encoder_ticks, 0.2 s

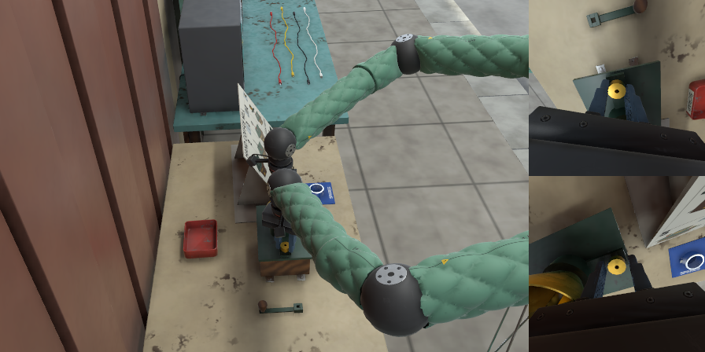R joints 67 43 -84 89 -107 80 47, 833 -259 141, 0 0 -100, -1 -100 0, 36. L joints 77 15 -100 81 -101 75 140, 810 -84 141, 0 1 -100, 95 -32 0, 26. Torso joints 844. Camera 748 927 1220, 8 -77 -64, -100 -9 -3
2813,2541,1092,3064,830,2956,2586,36,2927,2224,913,2974,897,2905,3639,26,844

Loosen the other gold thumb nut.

2798,2540,1113,3064,818,2966,2902,36,2921,2223,921,2972,893,2911,3762,17,845
